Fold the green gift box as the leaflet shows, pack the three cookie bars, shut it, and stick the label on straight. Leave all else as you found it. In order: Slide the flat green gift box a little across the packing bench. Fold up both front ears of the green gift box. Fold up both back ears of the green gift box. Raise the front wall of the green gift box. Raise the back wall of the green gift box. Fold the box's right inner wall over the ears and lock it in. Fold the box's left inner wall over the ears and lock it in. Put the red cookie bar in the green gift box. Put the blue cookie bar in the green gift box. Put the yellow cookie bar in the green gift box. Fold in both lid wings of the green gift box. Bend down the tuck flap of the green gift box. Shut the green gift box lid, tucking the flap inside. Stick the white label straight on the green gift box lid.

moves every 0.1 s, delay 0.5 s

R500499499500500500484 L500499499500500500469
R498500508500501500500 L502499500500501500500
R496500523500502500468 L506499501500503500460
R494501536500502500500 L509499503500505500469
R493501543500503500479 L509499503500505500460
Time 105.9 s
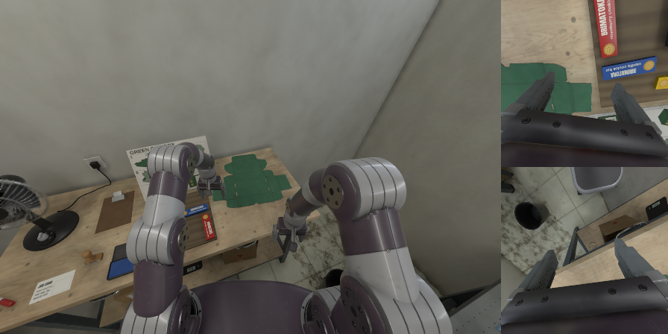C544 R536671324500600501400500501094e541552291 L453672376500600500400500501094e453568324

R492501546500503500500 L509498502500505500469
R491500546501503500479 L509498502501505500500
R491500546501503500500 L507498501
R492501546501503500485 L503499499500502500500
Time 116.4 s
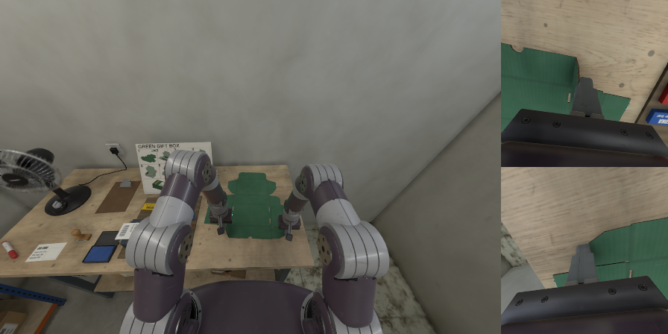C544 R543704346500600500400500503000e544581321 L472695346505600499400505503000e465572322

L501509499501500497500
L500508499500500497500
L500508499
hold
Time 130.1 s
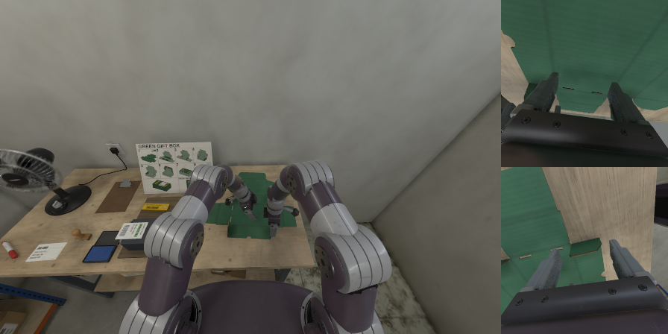C544 R524694347499600492494492401079e533577317 L506698369539592498506500600082e472591328

L500507498
hold
hold
hold
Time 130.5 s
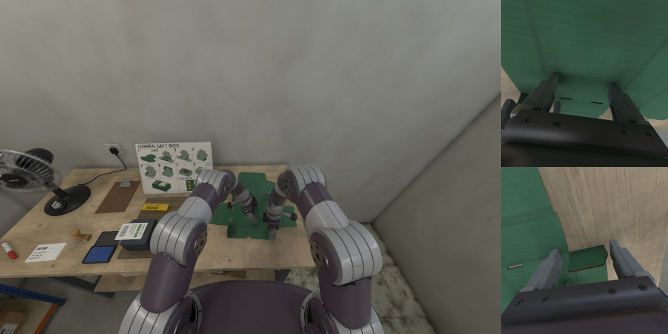C544 R524699346499600491494491401079e533581319 L506703369539592498506500600082e473595329

hold
R499499500
hold
R500499500
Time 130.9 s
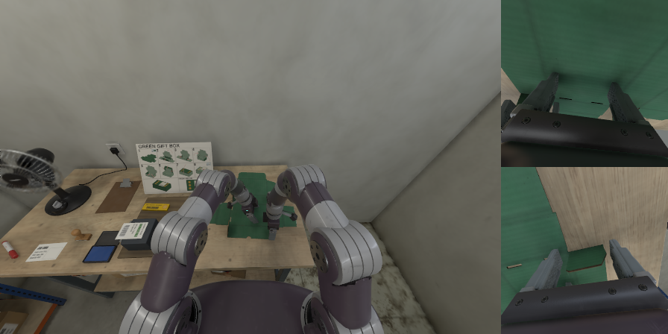C544 R524699347499600492494492401079e533581320 L506703370539592498506500600082e472596330

hold
R500499500
R500499501
R500501505 L500508498
R500501509e500503501 L500509498e502504506
R500495510501499500500 L500510498
R501487512503499500500
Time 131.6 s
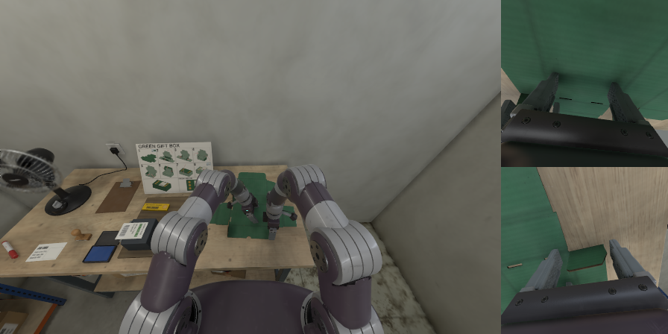C544 R524699347499600492494492401079e532581320 L506703370539592498506500600082e472596330

R501482515504500500500
R500481519504500500500
R500483522505500500500
R500486525505500500500
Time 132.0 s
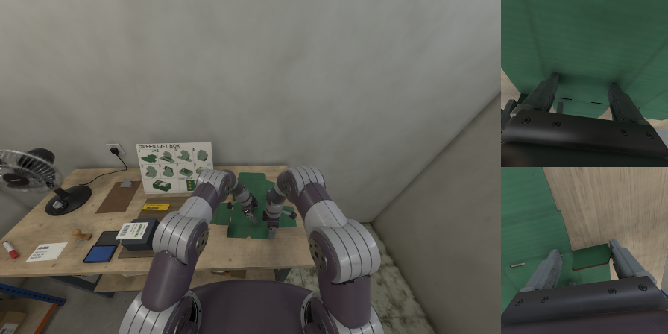C544 R524699350500600492495492400081e533583321 L506704371539592498506500600082e473596332

R501491526504500500500 L501510497
R501495524503500499500
R501497523
R500500521501500500490
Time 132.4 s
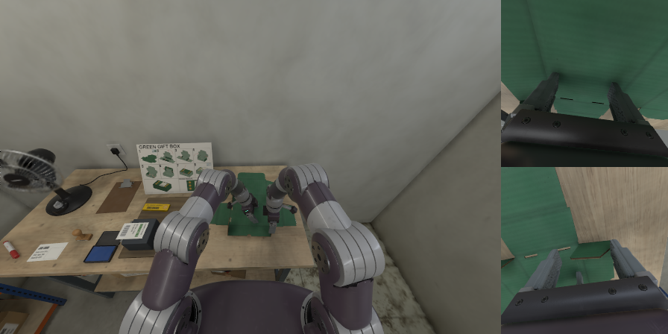C544 R524691357500600497495497400079e534579319 L506704371539592498506500600081e473596332

R501502517
R501501512
R501500506
R500500502
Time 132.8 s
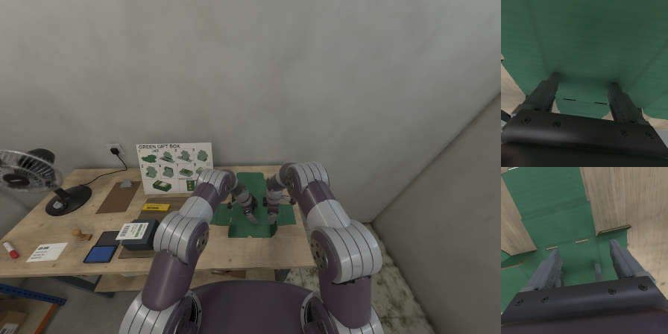C544 R525689367500600499495500400079e534580321 L506704370539592498506500600081e473596331

hold
hold
hold
R501501500
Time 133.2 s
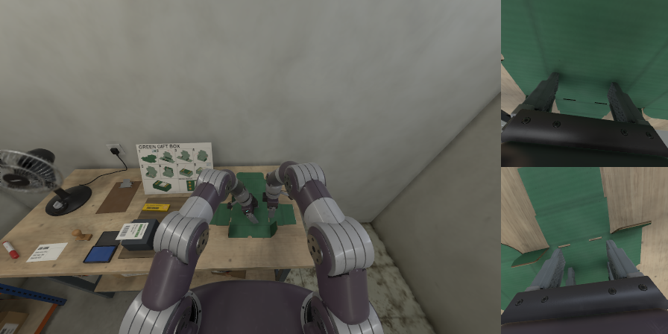C544 R525690371500600500495500400069e534583324 L506704370539592498506500600081e473596331

R501502500
hold
hold
R500500500
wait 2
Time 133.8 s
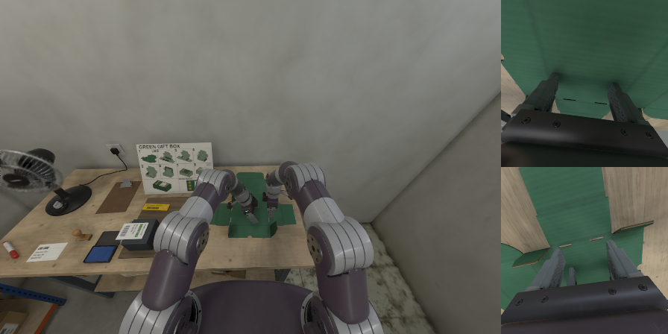C544 R525691371500600500495500400069e534584324 L506704370539592498506500600081e473596331

R515500497500499500507 L501511497
R530502493500497500510 L501513497
R530504482500496500500 L501514497
R520507472 L501516497
R503506473499499500500
R489505476
R501499506500500500500 L500500501500500500500
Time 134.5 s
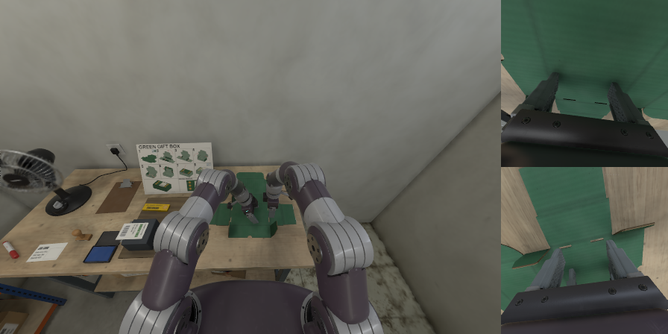C544 R529691370500600500496500400079e538583324 L507704371539592498506500600081e473596331

hold
hold
hold
L500500497
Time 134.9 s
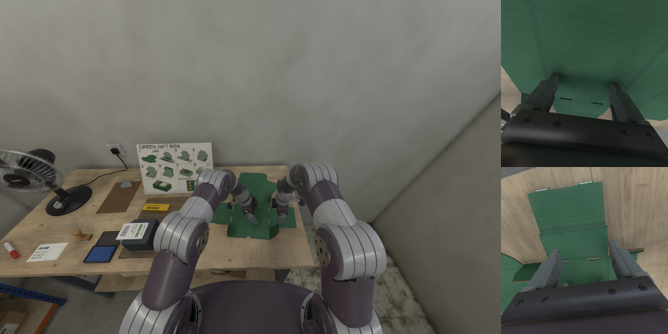C544 R534692363499600503499503400076e539579321 L506704370539592497507500600082e472596332

hold
hold
hold
R503500488500504500500 L500502499
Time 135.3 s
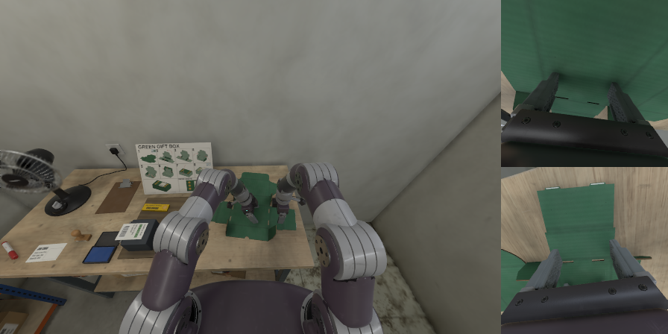C544 R536693364499600502498502400079e540580320 L506704370539592497507500600082e472595330

R505501477499507500500 L500504499
R500502472498507500500 L500506499
R492503476498506499500 L500508499
R483502487499504499500 L500510499
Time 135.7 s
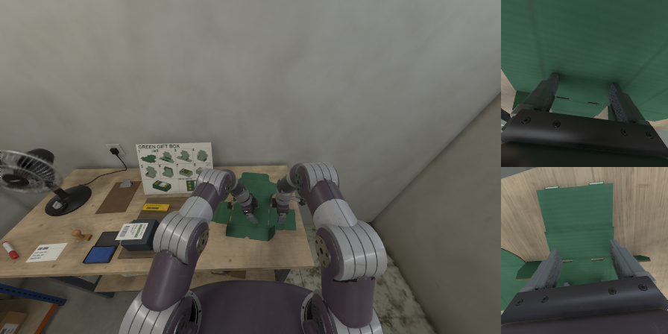C544 R536692365499600503498503400079e540580320 L506704369539592497507500600082e473595330

R476501496 L500512499
R474500500499500500500
R477501499498500501500
R485501491497500501500
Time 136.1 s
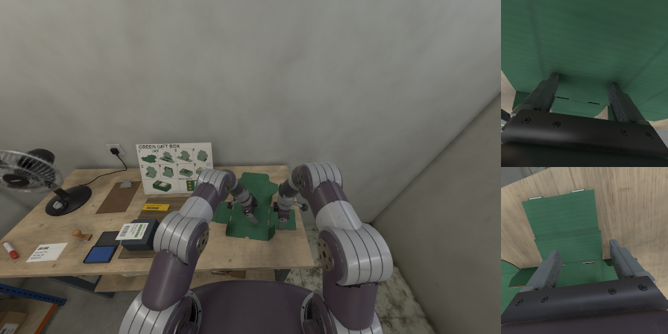C544 R535693356500600501489501401079e540577318 L506704370539592497507500600082e473596332

R493501483496500501500
R496500479495500501500 L500512499
R497502481495500501500
R497510490
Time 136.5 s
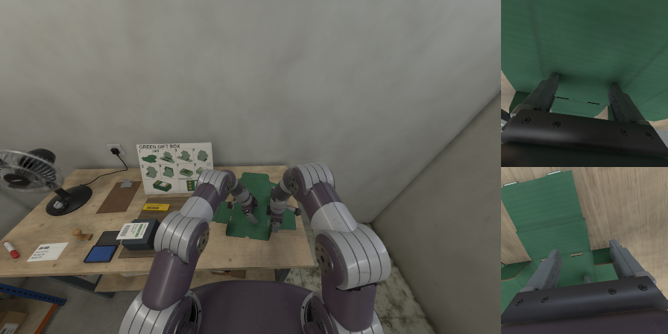C543 R525694354500600500487500401079e534578318 L506704371539592497507500600082e473596332

R498517499
R499513503
hold
R500500501
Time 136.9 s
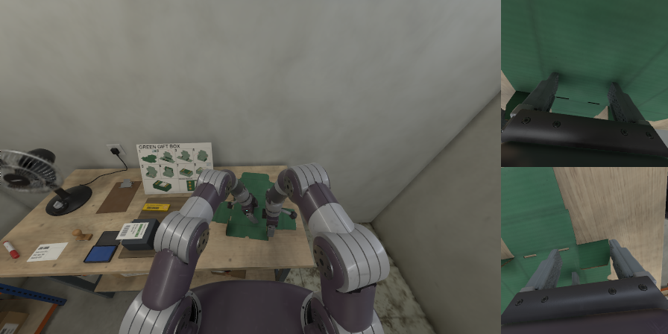C543 R523694347499600495487495401079e532577317 L506704371539592497507500600082e473596332

hold
hold
hold
R500501502
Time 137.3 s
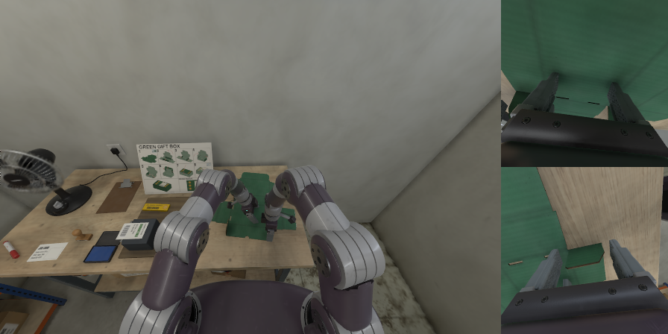C544 R522699346499600493487493401079e531581319 L506704371539592497507500600082e473596332

R500501503
hold
hold
hold
R501502505
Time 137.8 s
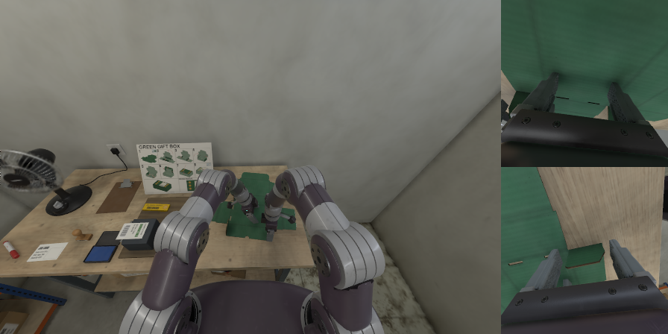C543 R522699346499600493487493401079e531581319 L506704371539592497507500600082e473596332

R502503510
R502502511
R501499510
R500494512502500500500
R500490514503500500500
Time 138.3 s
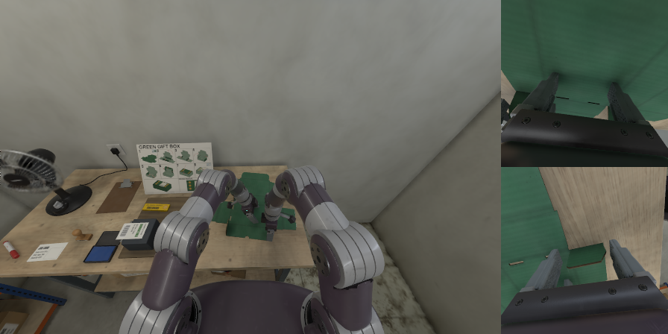C543 R522699347499600493487493401079e531581319 L506704371539592497507500600082e473596332

R500488514504500500500
R501488514
R501492512
hold
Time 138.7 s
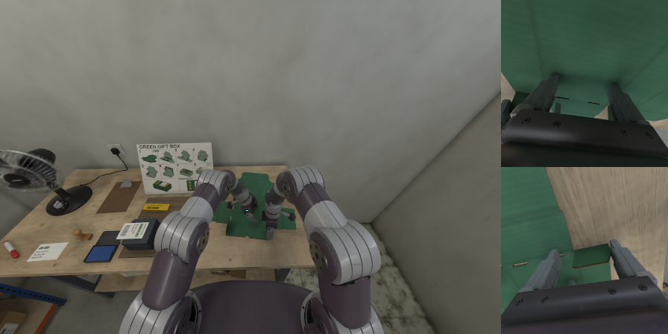C543 R523698350499600492487492401081e532582321 L506704372539592497507500600081e473597333

hold
hold
R498495513504499499500
R497491520505498499500
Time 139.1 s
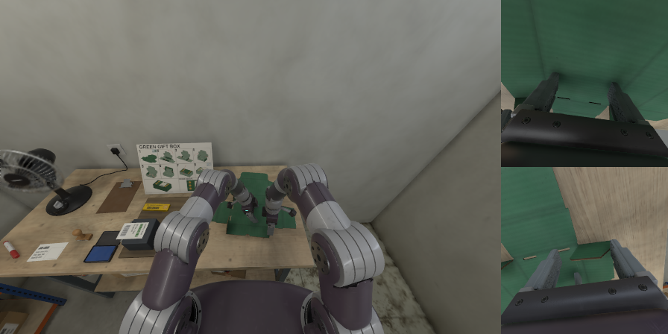C543 R523694352499600494487493401081e533579320 L506704372539592498506500600081e473597332

R498490524
R501493525504500500500
R502496526505500500500
R502500526505500500497
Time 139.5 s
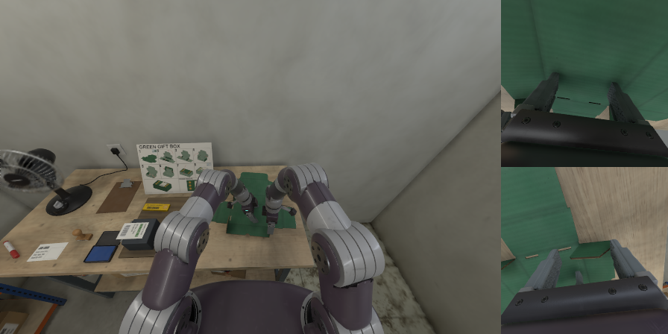C543 R523693353500600494488494401081e533579319 L506704372539592497506500600081e473597332

R502504524
R502507522502500500490
R502507518
R502506513
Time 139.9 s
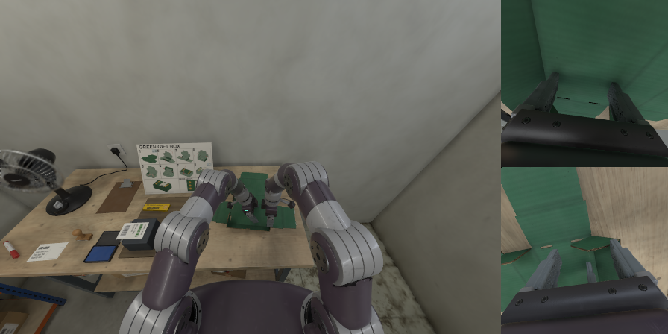C543 R523688362500600497489497401080e533578321 L506704372539592497506500600081e473597332

R501504508
hold
hold
L495496497500501500497
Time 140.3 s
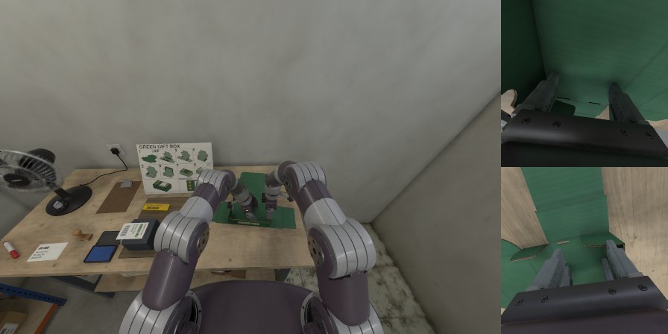C544 R524689369500600498489498401069e534582324 L506704371539592497506500600081e473596332

L489479497500501500492
L485461497
L484454488500502500494
L486462473500502500500
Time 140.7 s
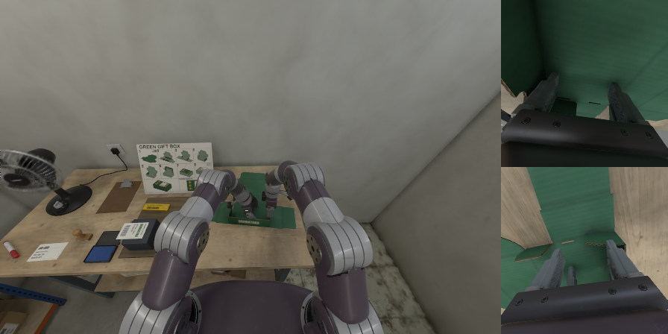C544 R524689371500600498488498401070e534583325 L506704371539592497506500600081e473596332

L489477461500502500496
L497501461
L505522468
R500503500 L511535481499502500500
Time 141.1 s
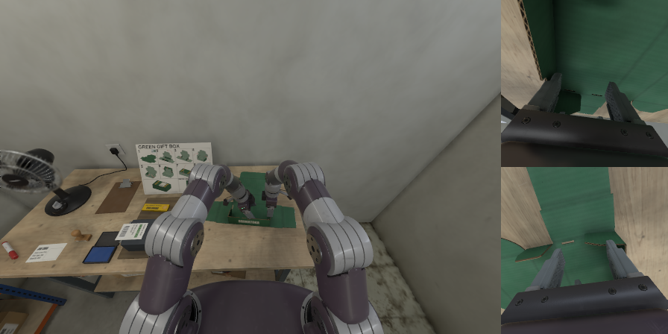C544 R524689370500600499489499401069e534583323 L500689367539592497508500600067e469584327

L512536493500502500468
L508523499
L503507502500500500466
L501500503
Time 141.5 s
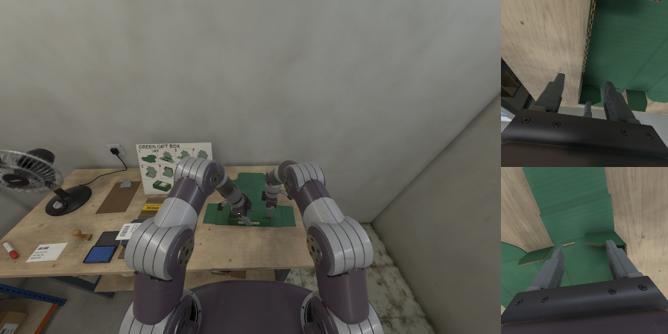C544 R524689371500600499489499401069e534583324 L500692352539592496509500600063e468577321

R500501500502500500510 L500500503
R501493511504500500500 L500500500
R503486523505500500500
R505487537506500499500 L501504498
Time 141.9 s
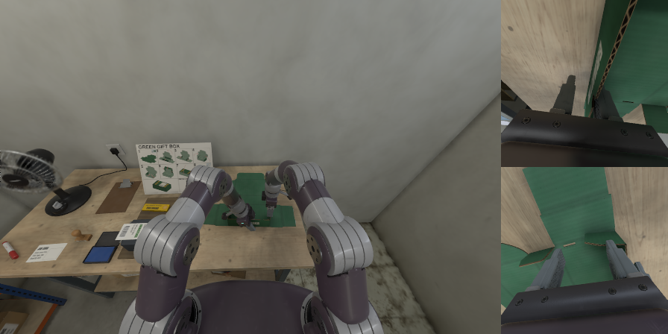C544 R524689371500600499489499401069e534583323 L502700352539592495510501599011e471585323

R507495544505500499500 L501507499
R507512541504500500500 L500508498
R505527532504500500500
R503536518
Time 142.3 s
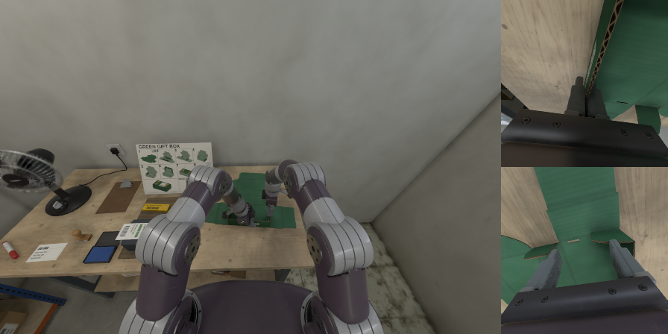C544 R524686375500600502489502401079e534582323 L502700353539592496510500600007e471586323

R500535506
R499523499
hold
hold
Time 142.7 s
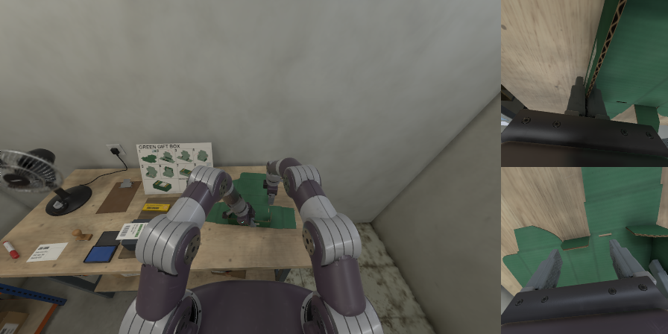C544 R527692393501600508489508401079e535594331 L502700354539592497510499600007e471586324

hold
hold
hold
hold
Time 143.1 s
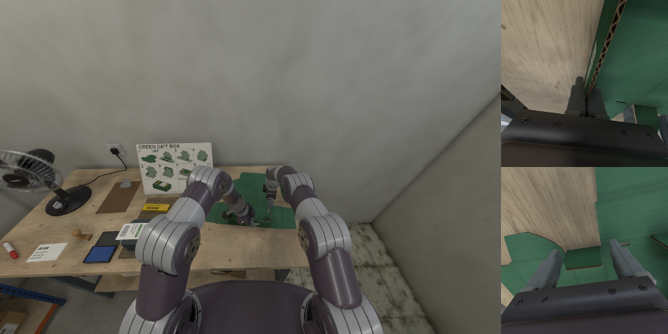C544 R527700393501600509489509401079e535602333 L502700354539592497510499600007e471586324

R500499499
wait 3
R499500495
R499500491
R499499490
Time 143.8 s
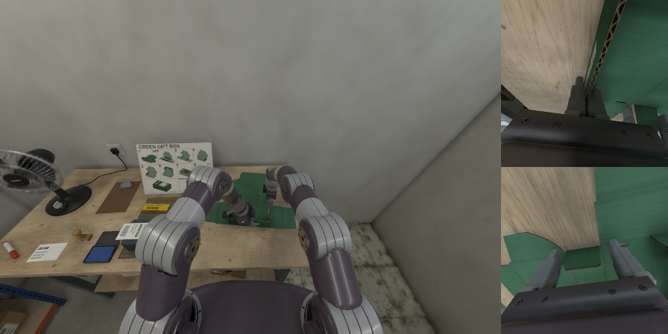C544 R527700393501600509489509401079e535602333 L502700354539592497510500600007e471586324

R499498490498500500500
R498495489
R498490489496499500500
R499489487
R499489487496500500500
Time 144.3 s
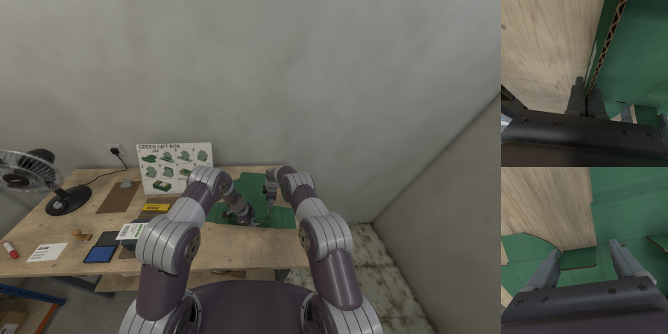C544 R527700391501600510489510401080e535599332 L502700354539592497510500600007e471586324

R499494490
hold
hold
hold
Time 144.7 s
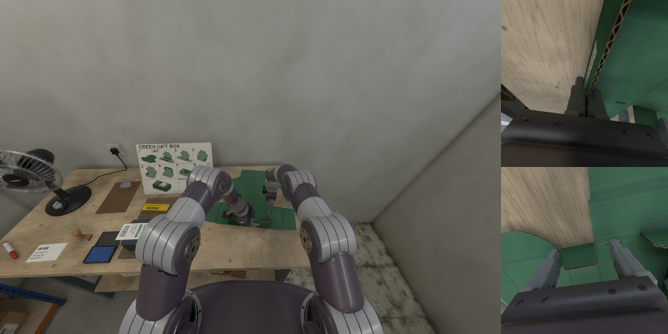C544 R526696389501600508489508401080e535595330 L502700353539592496511500599007e471586324

R502496489497501501500
R504492481497503501500
R503491477496502500500
R500494473494501500500
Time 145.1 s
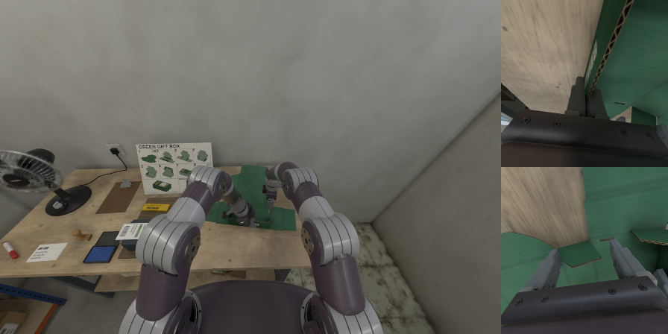C544 R526694387501600507489507401080e535593330 L502700353539592495511500599007e471586324

R498498472
R497501472495500500495
R497505473
R498508476496501500489
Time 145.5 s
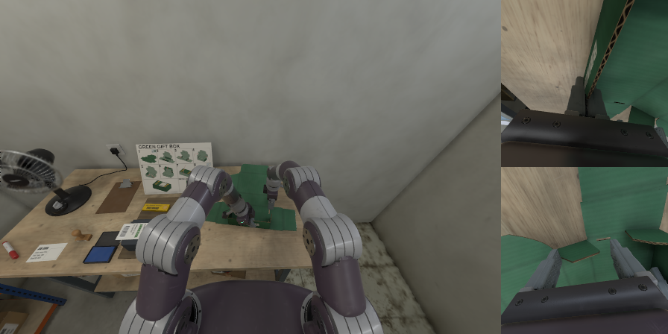C544 R527691384500600506487506401081e536588327 L502701353539592495511500599007e471586324

R498510481496502500500
R498509486497503500500
R499507491
hold
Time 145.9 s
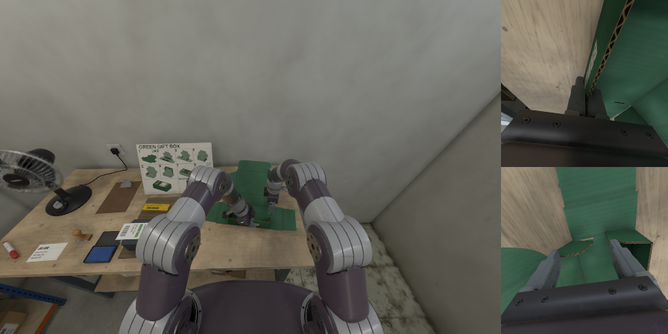C544 R526688375500600504486504401076e535582324 L502701354539592496511500599007e471586325

hold
R500507494 L501504500499496501519
R501507496 L500501501499493501520
L498494501498487502500
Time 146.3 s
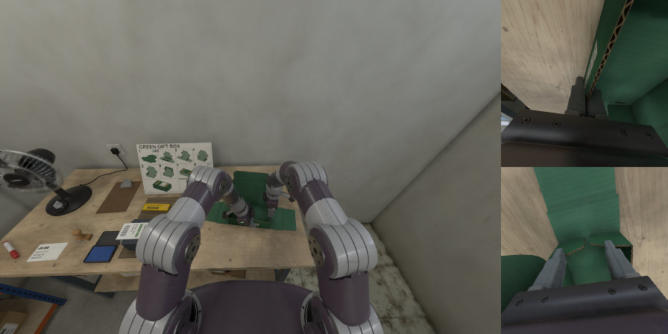C544 R525689370500600503484503401064e534581322 L502701353539592496511500599007e471586325

L495487501498483503520
L492480501498480503500
R500507496498501500500 L491479501497480502509
L492481501497480502500
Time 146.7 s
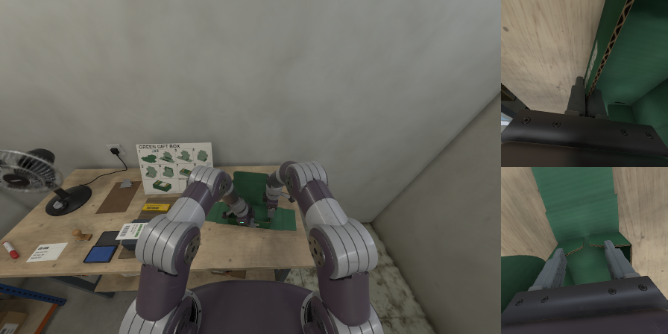C544 R525689369500600502483502401064e534581322 L502700353539592496509500600007e471586324

L492483501497481503500
L492484502498482503500
L490486504497481503504
R501507497499500500500 L481490511496473504500
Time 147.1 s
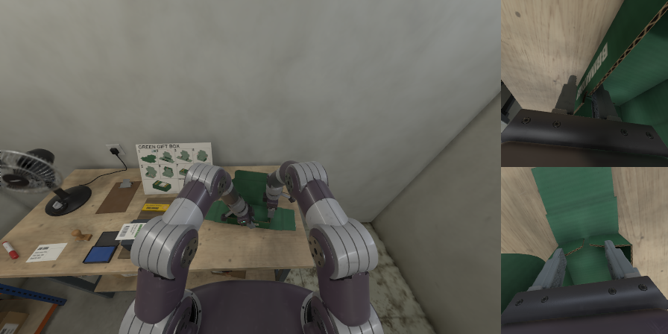C544 R525689369500600502484502401065e534581322 L500695353536593503486503599029e470578320

L472494518495466506504
L467497521495462506500
L465499522495461506504
L465500523495460507500
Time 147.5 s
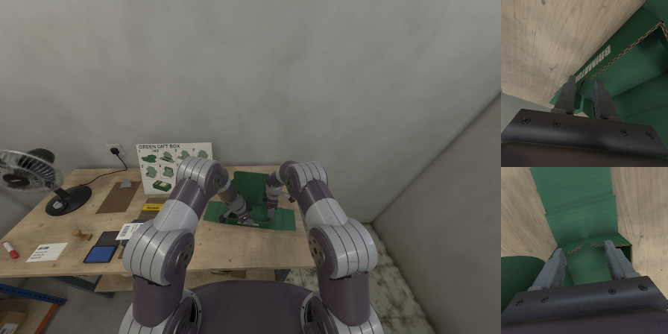C544 R525689369500600501483501401065e534581322 L497688355531595509459505591033e470571318

L467502523495459507500
L475514520497469506500
L485531516499485503497
L494541512
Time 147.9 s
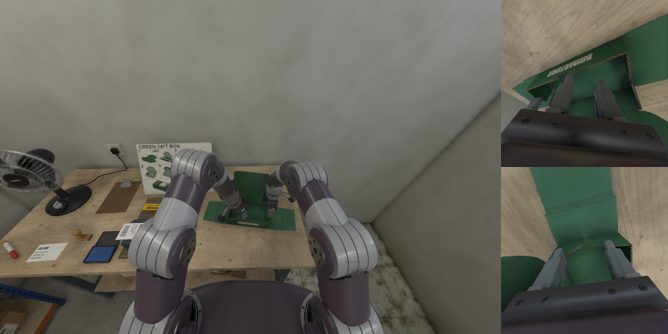C544 R525689369500600501483501401065e535581322 L485685362518597514420506560041e467568321

L499542509500499501500
L501529505
L501513501
hold
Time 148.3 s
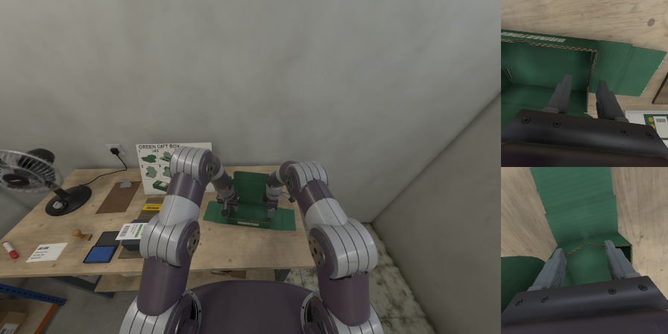C544 R525689369500600501483501401065e535581322 L473691372503599513401501514038e465575328

hold
L501499501500500500481
L501499501500500500462
L501499501
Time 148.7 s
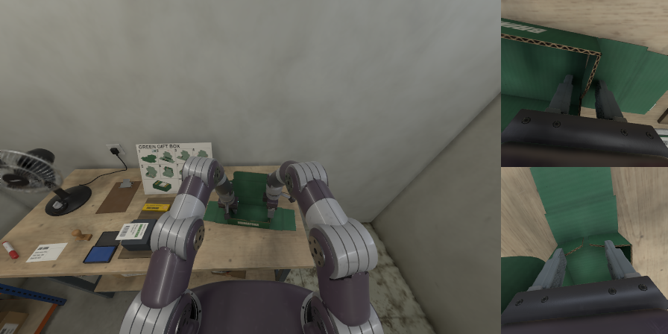C544 R525689369500600501483501401065e535581322 L472704374502599513401501513038e466586332

L501499501
hold
L501499501
L501500501
